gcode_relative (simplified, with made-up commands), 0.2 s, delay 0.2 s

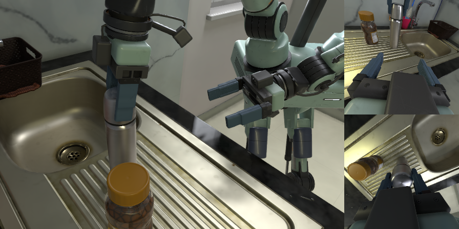R 358 -579 973, 5 -14 -99, -94 -35 0, 53. L 272 -366 912, 18 -94 -30, -98 -19 0, 94. Camera 740 -529 1235, -80 9 -59, 7 100 7

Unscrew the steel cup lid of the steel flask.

T1 G91 G1 X0.1 Y0.0 Z5.4 A0.0 B0.0 C0.0 S42.6
